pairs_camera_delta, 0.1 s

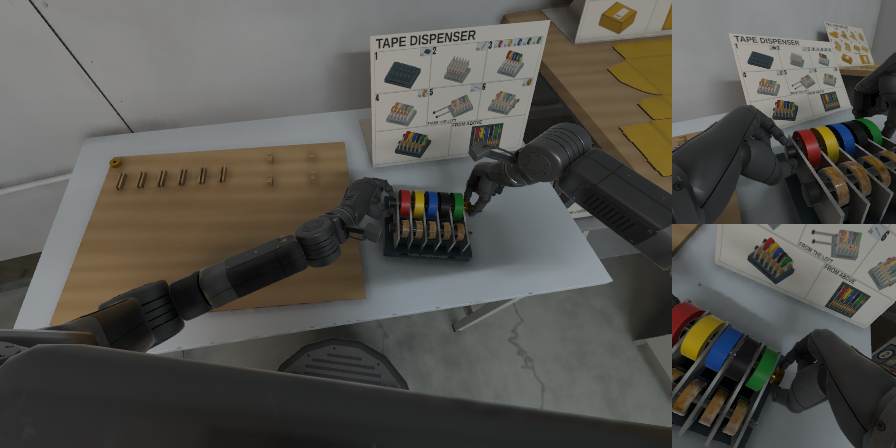R 300 -43 666, -15 72 68, 8 -68 73, 15, tips 14 25 124, 15 67 125, 6 45 62, -10 43 56, -22 41 51. L 121 -50 672, 70 11 71, -6 99 -10, 12, tips 16 -29 125, 15 -67 125, 7 -45 63, -10 -43 56, -22 -42 51. Base. Head 7 58. Camera 621, -1 -50 -87

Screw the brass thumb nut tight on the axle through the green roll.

R: position x=+1 y=+3 z=-1 rotation rx=+16.0 ry=+0.8 rz=-0.5 grip=+1 thumb thumb_x=+0 thumb_y=+0 thumb_z=+0 index index_x=+0 index_y=+2 index_z=+0 middle middle_x=+0 middle_y=-1 middle_z=+3 ring ring_x=+0 ring_y=+0 ring_z=+1 little little_x=+1 little_y=-1 little_z=+2 | L: position x=+1 y=-1 z=+0 rotation rx=-18.0 ry=-1.0 rz=+1.2 grip=+3 thumb thumb_x=+0 thumb_y=+2 thumb_z=+0 index index_x=+0 index_y=-1 index_z=+0 middle middle_x=+0 middle_y=+0 middle_z=+0 ring ring_x=+0 ring_y=+0 ring_z=+0 little little_x=+1 little_y=+1 little_z=+1 | base forward=+0 left=+0 turn_left=+0.0 | head pan=-0.2 tilt=+0.0
